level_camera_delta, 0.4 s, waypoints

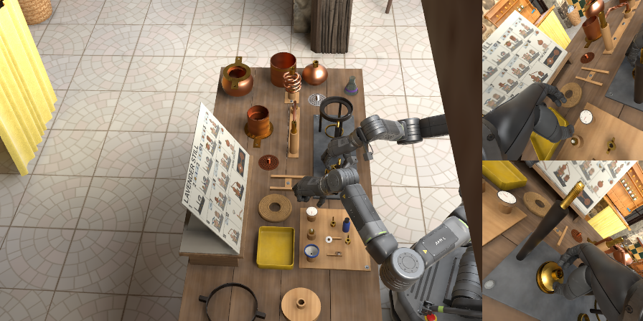R 256 1579 1346, -2 100 7, -100 -2 8, 33, tips 15 23 125, 24 71 125, 6 71 125, -10 40 66, -22 39 59. L 144 1497 1135, -3 100 2, 82 3 -57, 49, tips 15 -15 124, 24 -79 125, 7 -79 125, -10 -40 66, -22 -40 59. Base. Camera 1636, -4 75 66, 100 5 0

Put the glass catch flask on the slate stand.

R498482500499499502525t500488500i500513500m500513500r500500500l501500500 L500500500500500500500t500500500i500500499m500500500r500500500l500500500 B500500500
